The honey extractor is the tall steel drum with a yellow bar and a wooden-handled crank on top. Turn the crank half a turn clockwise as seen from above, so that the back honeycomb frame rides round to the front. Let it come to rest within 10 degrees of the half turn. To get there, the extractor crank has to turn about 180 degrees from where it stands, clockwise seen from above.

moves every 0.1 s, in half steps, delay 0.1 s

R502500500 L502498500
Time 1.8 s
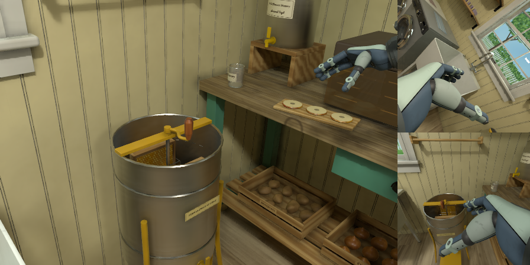C528 R576554427427566484475496597081t513490603i518589604m503590605r489590602e597502359 L491561296468484593592473527080t513510603i518411604m503411605r489410602e568550202

Rt506503501i500503499m500501500
Rt531522501i501508497m500508499r500503499
Rt548548489i503521488m500521494r499511496
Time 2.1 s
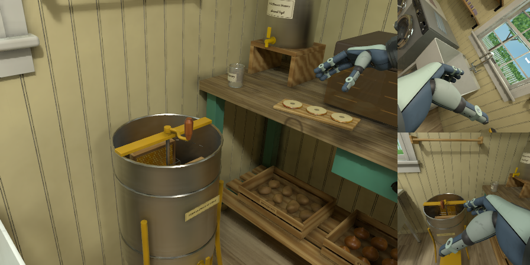C528 R576554427427566484475496597081t514490604i518590604m503590605r489590602e597502359 L491561296468484593592473527080t513510603i518411604m503411605r489410602e568550202

Rt542569472i504526481m500528489r497523487
Rt509574460i504522481m500525486r496526483
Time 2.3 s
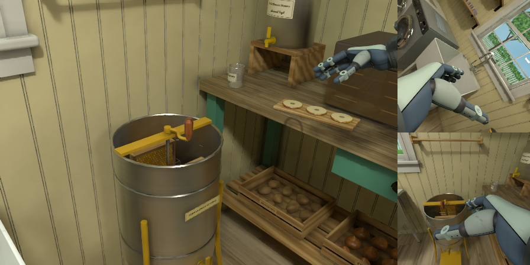C528 R576554427427566484475496597077t543509604i519598600m503599604r489594601e597502359 L491561296468484593592473527080t513510603i518411604m503411605r489410602e568550202

Rt488553469i502512488m500518487
Ri501504496m501508493
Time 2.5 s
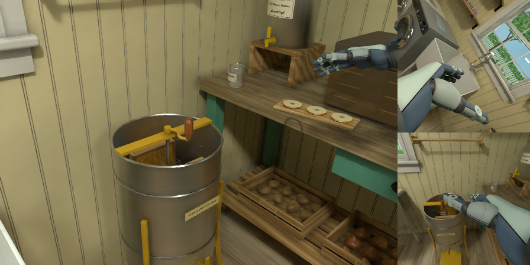C528 R576554427427566484475496597046t567558580i521614589m503618595r487612591e597502359 L491561296468484593592473527080t513510603i518411604m503411605r489410602e568550202

Ri501502498m501501499r500503497
Rt496497505i501495505m500477514r500491508
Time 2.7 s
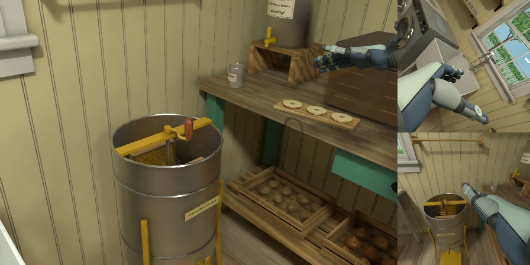C528 R576554427427566484475496597026t554583564i522617586m503627588r485620584e597502359 L491561296468484593592473527080t513510603i518411604m503411605r489410602e568550202

Rt492491511i502485512m500430511r503450518
Rt486486513i502479514m501412476r505417495
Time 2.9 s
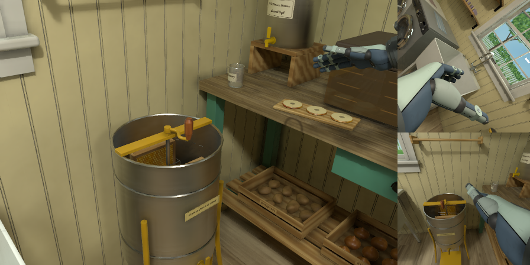C528 R576554427427566484475496597022t550584565i523617586m504620594r486618586e597502359 L491561296468484593592473527080t513510603i518411604m503411605r489410602e568550202

Rt481486510i502486509m501436453r506427458
Rt485492504i500490505r502463449
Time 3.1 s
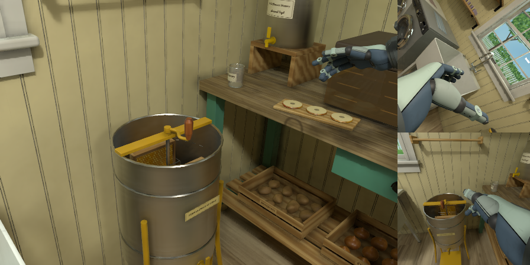C528 R576554427427566483475496597000t543577575i524604596m504557599r490568601e597502359 L491561296468484593592473527080t513510603i518411604m503411605r489410602e568550202

Rt492496500i499494503
Rt496498500m500500494
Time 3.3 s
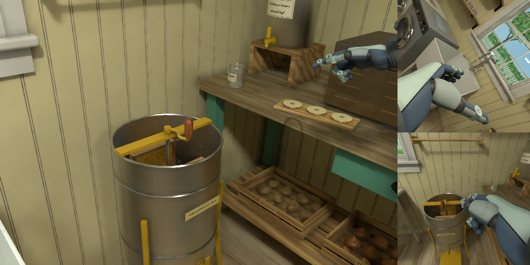C528 R576554427427566484475496597000t530569579i525597600m505533562r491531560e597502359 L491561296468484593592473527080t513510603i518411604m503411605r489410602e568550202

Rt499497502m500501496r500500497
R487508514t500497501i500499500m500501496
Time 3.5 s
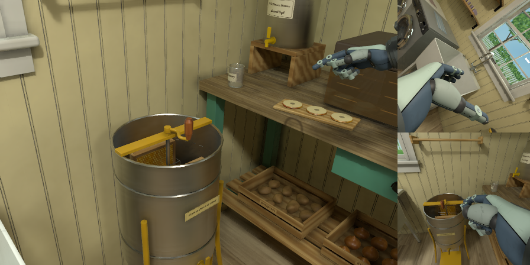C528 R576554427427566484475496597000t528569578i524593602m505533557r492531551e597502359 L491561296468484593592473527080t513510603i518411604m503411605r489410602e568550202

R464522532500502498500
R443534551501504496500t500499500 L502500502
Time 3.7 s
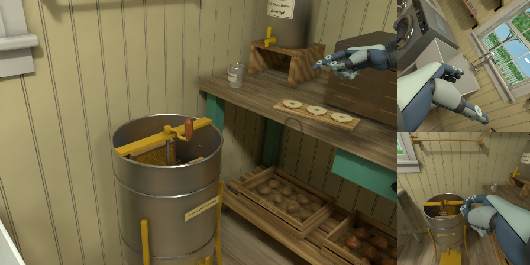C528 R575554428427566483475496597000t527567579i524593602m505533555r492531550e597502360 L491560296468484593592473527080t513510603i518411604m503411605r489410602e568550202

R431542561501506496500
R426548565501506496500e443514551
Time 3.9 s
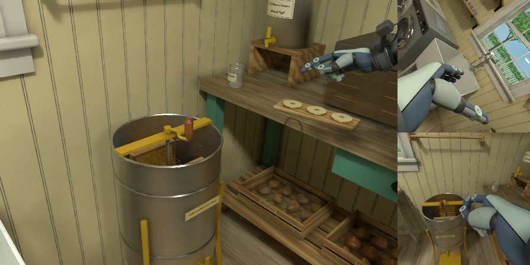C528 R569558433428567484476497597000t528566579i524592602m505534553r492531550e591502365 L491561296468484593592473527080t513510603i518411604m503411605r489410602e568550202

R424548562503506496500e448518546
R425548560503506496500
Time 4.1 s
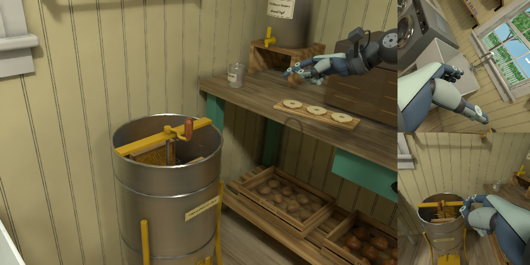C528 R561563440429569486478497597000t527566579i524592602m505534553r492531550e585504371 L490561296468484593592473527080t513510603i518411604m503411605r489410602e568550202

R425548558503506496500
R425550558503508496500 L502498500
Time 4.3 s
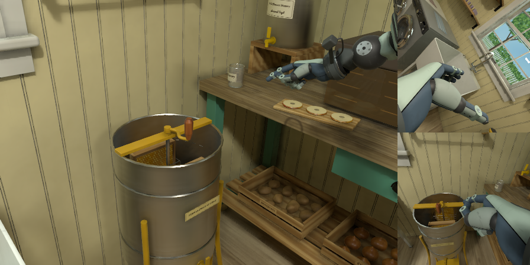C528 R552568447430570488479496598000t527566579i524592602m505534553r492531550e579506376 L491561296468484593592473527080t513510603i518411604m503411605r489410602e568550202

R424552556503508496500
R422554552503506494500
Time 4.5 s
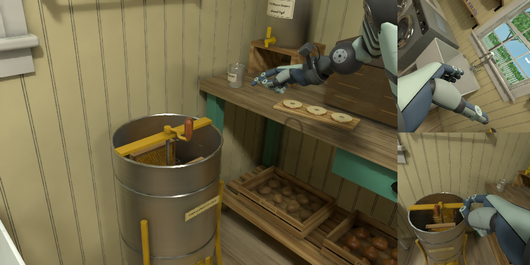C528 R544573453431571490481496598000t527566579i524592602m505534553r492531550e572510380 L491561296468484593592473527080t513510603i518411604m503411605r489410602e568550202

R423556550503506494500
R424560544503506496500e432562519
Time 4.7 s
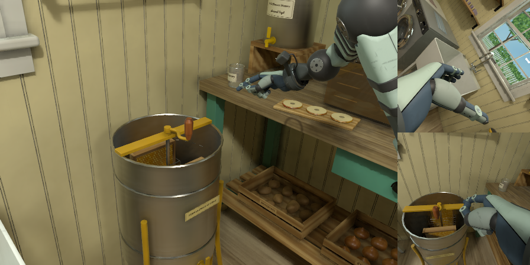C528 R535579458432573491483496598000t527566579i524592602m505534553r492531550e565515383 L490561296468484593592473527080t513510603i518411604m503411605r489410602e568550202

R423564538503506496500e433566511
R434558527503506496500e445558503
